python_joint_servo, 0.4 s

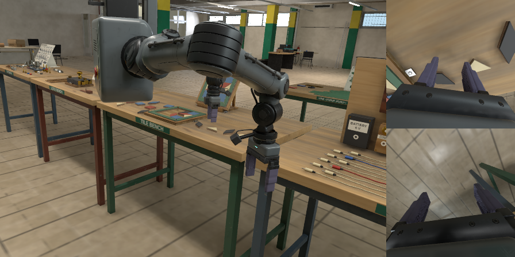R joints -24 101 8 122 -71 0 125, 332 -450 55, 0 0 -100, 0 100 0, 94. L joints 102 40 -118 99 -69 6 -39, 495 243 46, 0 0 -100, -13 -99 0, 51. Torso joints 403. Base. Camera -165 -1126 460, 36 88 -30, 93 -36 5
right.servo_j([-0.424, 1.755, 0.145, 2.130, -1.243, -0.007, 2.182])
right.gripper.move(0.094)
left.servo_j([1.787, 0.693, -2.060, 1.736, -1.202, 0.106, -0.678])
left.gripper.move(0.051)
torso.move(0.403)
base.move(0.000, 0.000, 0.000)

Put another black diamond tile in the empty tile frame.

right.servo_j([-0.416, 1.751, 0.143, 2.132, -1.248, -0.005, 2.182])
left.servo_j([1.740, 0.414, -2.017, 1.538, -1.203, 0.168, -0.474])
torso.move(0.402)
